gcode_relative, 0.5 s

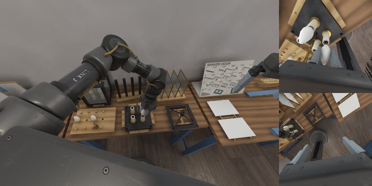R 428 -310 506, 0 0 -100, 0 -100 0, 110. L 445 70 149, -27 18 -95, -59 -81 1, 30. Base. Head 14 52. Camera 123 17 773, 60 15 -79, 25 -97 0

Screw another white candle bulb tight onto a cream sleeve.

T2 G91 G1 X0.0 Y-0.2 Z-0.9 A0.0 B0.0 C0.0 S25.5
